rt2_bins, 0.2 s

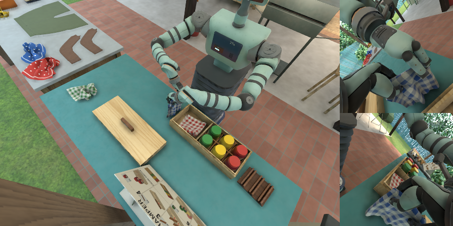R 467 -23 896, 0 0 -100, 3 100 0, 1, tips 13 36 102, 18 48 104, 3 49 104. L 538 -24 896, -1 0 -100, 2 100 0, 1, tips 13 -35 102, 17 -48 104, 4 -49 104. Base. Camera 1001 309 1646, -45 -33 -83, -67 74 7

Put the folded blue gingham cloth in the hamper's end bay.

0 128 128 128 128 128 128 255 128 128 128 128 128 128 128 128 128 128 128 128 128 128 128 254 128 128 128 128 128 128 128 128 128 128 164 128
